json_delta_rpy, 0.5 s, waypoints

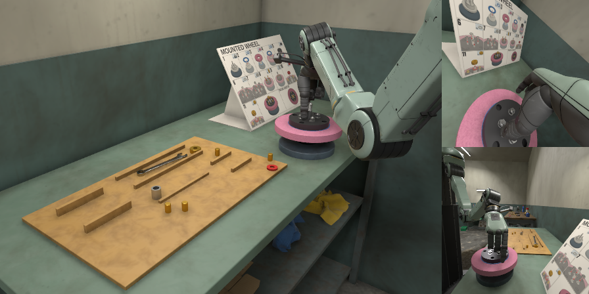R 670 -299 119, 2 -3 -100, 62 -78 4, 62, tips 19 0 148, 20 110 150, 8 53 90, -13 49 79. Base. Camera -116 556 493, 75 -52 -41, -57 -82 0

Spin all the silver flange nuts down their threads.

{"arm": {"position": {"x": 22.4, "y": 1.9, "z": 0.2}, "rotation": {"roll": -0.1, "pitch": -0.3, "yaw": -0.1}, "grip": 0.49, "thumb": {"thumb_x": 1.7, "thumb_y": 5.0, "thumb_z": 0.6}, "middle": {"middle_x": 0.0, "middle_y": 0.0, "middle_z": 0.1}, "ring": {"ring_x": 0.0, "ring_y": -0.3, "ring_z": -0.3}}}
